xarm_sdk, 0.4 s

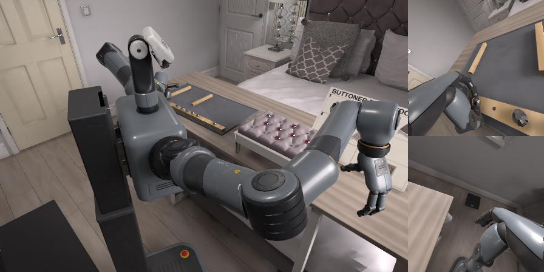R 514 -394 243, 2 45 -89, 0 -89 -45, 96, tips 17 -13 122, 29 102 125, 6 107 124, -18 107 121. L 283 727 24, 0 -1 -100, -31 -95 1, 8, tips 17 -29 108, 25 -62 109, 6 -44 75, -13 -40 67. Base. Camera -55 -713 767, 31 77 -56, 92 -38 -2
right.set_servo_cartesian([514.2, -394.1, 243.0, -153.3, -0.7, -0.6])
right.set_gripper_position(850)
right.move_thumb(17.3, -13.1, 121.8)
right.move_index(28.6, 101.9, 124.8)
right.move_middle(5.6, 106.8, 124.4)
right.move_ring(-18.0, 106.9, 120.7)
left.set_servo_cartesian([283.0, 727.4, 23.8, 179.6, 0.0, -18.1])
left.set_gripper_position(69)
left.move_thumb(17.3, -28.7, 107.5)
left.move_index(25.4, -62.4, 108.7)
left.move_middle(5.6, -43.6, 74.5)
left.move_ring(-13.1, -40.2, 66.6)
base.move(0.0, 0.0, 0.0)

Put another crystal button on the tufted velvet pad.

right.set_servo_cartesian([514.5, -393.2, 243.3, -153.4, -0.7, -0.6])
right.move_thumb(17.0, -12.6, 121.7)
right.move_index(29.2, 105.1, 122.9)
right.move_ring(-17.5, 106.9, 120.7)
left.set_servo_cartesian([283.0, 727.7, 28.7, 179.5, 0.2, -18.1])
left.set_gripper_position(0)
left.move_thumb(18.4, -33.4, 105.0)
left.move_index(25.4, -56.4, 106.1)
left.move_middle(5.6, -43.6, 71.5)
left.move_ring(-13.1, -40.2, 63.6)
